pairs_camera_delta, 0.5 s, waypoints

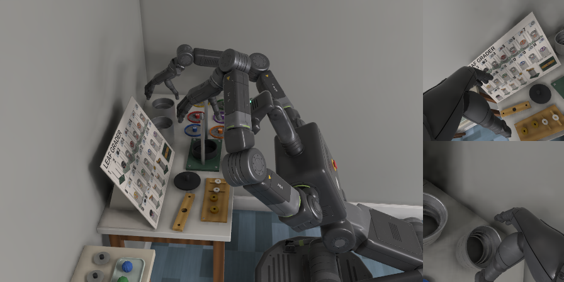R -213 -188 1973, 0 81 59, -100 -4 7, 96, tips 15 -18 119, 21 108 123, 4 112 122, -13 113 118, -28 110 98. L -35 -78 1437, 0 81 59, 100 4 -7, 96, tips 15 12 123, 21 -106 124, 4 -106 125, -13 -107 122, -28 -104 102. Base. Camera 1132, 0 -81 -59

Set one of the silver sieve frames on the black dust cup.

R: position x=-1 y=+20 z=+15 rotation rx=+0.0 ry=+0.0 rz=+0.1 thumb thumb_x=+0 thumb_y=+0 thumb_z=+0 index index_x=+0 index_y=+0 index_z=-1 middle middle_x=+0 middle_y=-1 middle_z=+0 ring ring_x=+0 ring_y=-2 ring_z=+1 little little_x=+0 little_y=-4 little_z=+3 | L: position x=+0 y=+0 z=+0 | base forward=+0 left=+0 turn_left=+0.0
